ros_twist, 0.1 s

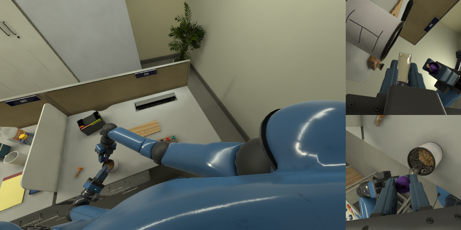R 412 305 183, -29 51 -81, 38 -71 -59, 26. L 367 320 117, 74 -67 -11, 30 19 93, 22. Base. Camera 97 -24 922, 53 -19 -83, -33 -94 0

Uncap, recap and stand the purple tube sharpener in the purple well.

right_twist: {linear: {x: 0.000, y: 0.000, z: 0.000}, angular: {x: 0.00, y: 0.00, z: 0.00}}
right_gripper: {position: 0.018}
left_twist: {linear: {x: -0.001, y: 0.008, z: 0.006}, angular: {x: 1.43, y: -1.35, z: -0.27}}
left_gripper: {position: 0.014}
cmd_vel: {linear: {x: 0.000, y: 0.000}, angular: {z: 0.00}}
